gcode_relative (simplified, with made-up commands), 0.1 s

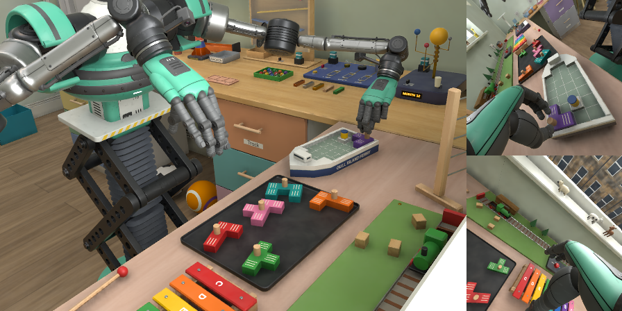R 525 -208 290, 0 0 -100, 100 0 0, 96, tips 15 -12 123, 21 106 124, 4 106 125, -13 107 122, -28 104 102. L 534 409 73, -1 -6 -100, -1 100 -6, 16, tips 15 -31 124, 24 -63 125, 5 -62 125, -10 -42 57, -22 -41 52. Base. Camera 1032 -653 591, -62 64 -46, 75 66 -8

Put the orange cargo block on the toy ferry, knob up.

T2 G91 G1 X0.9 Y-4.5 Z6.3 A0.0 B0.0 C0.0 S20.8
T2 M100 (middle) 1.0 -0.5 0.0
T2 M100 (ring) 0.1 0.3 1.9
T2 M100 (little) 0.2 1.5 1.9
